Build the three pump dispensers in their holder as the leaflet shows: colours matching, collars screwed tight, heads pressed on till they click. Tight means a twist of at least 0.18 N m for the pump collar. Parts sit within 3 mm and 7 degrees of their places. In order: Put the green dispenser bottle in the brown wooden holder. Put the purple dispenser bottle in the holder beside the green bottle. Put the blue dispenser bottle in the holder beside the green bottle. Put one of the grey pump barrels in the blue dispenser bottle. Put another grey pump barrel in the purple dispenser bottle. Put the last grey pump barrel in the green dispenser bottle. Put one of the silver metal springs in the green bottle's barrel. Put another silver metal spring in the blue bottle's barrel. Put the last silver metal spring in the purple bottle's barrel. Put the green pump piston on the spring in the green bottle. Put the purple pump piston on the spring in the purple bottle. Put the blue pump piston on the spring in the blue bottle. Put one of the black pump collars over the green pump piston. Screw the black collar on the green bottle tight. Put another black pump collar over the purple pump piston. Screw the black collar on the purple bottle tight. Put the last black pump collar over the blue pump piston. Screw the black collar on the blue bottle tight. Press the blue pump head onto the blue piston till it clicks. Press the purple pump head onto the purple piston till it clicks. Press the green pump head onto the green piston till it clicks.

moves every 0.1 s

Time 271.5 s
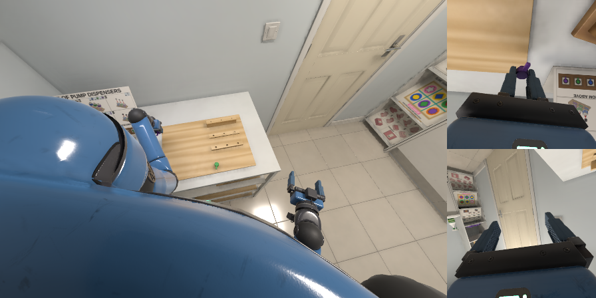C561 R584649298535534587407500537094e535634172 L402680379498594535400500494024e442647292

L465468472499495500500
L465468472499496500500
L464468472499496500500
L464468472500496500500
L464468472500496500500
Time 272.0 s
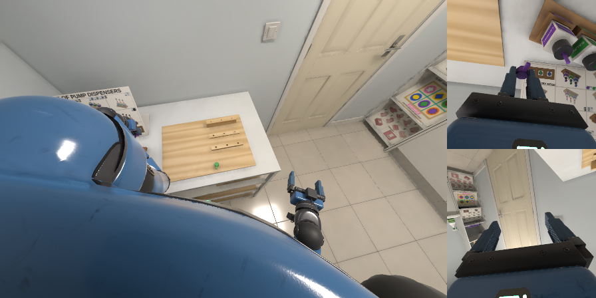C561 R584649298535534587407500537094e535634172 L383663364495594535401500486024e434645291

L465469472500496500500
L466475473500495501500
L470485477501496502500
L482500486500498501500
L494513495499499499500
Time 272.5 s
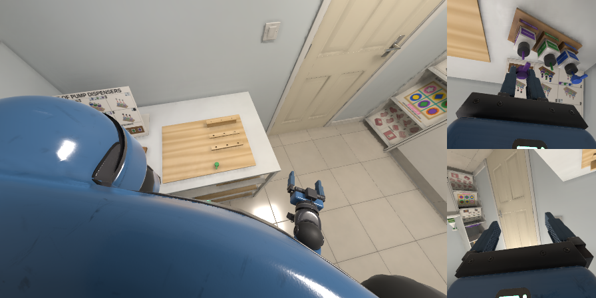C561 R584649298535534587407500537094e535634172 L369655353492594535402499480024e426643290

L499514499
L500508500499500500500
L501504500
L501503500
hold
